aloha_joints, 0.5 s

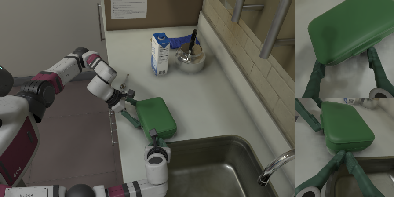R joints 73 -11 24 -115 72 -79, 520 214 31, -9 86 -50, 100 10 0, 0. L joints 13 82 135 -125 84 60, 409 338 31, 67 17 -72, 23 -97 -2, 100. Torso joints 636. Camera 574 -418 875, -12 71 -70, 98 19 3
[0.233, 1.433, 2.355, -2.187, 1.458, 1.047, 1.00, 1.266, -0.184, 0.415, -2.000, 1.261, -1.372, 0.00, 0.636]

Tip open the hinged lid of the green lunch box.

[0.309, 1.304, 2.359, -2.227, 1.592, 0.991, 1.00, 1.266, -0.212, 0.422, -2.015, 1.243, -1.357, 0.00, 0.636]
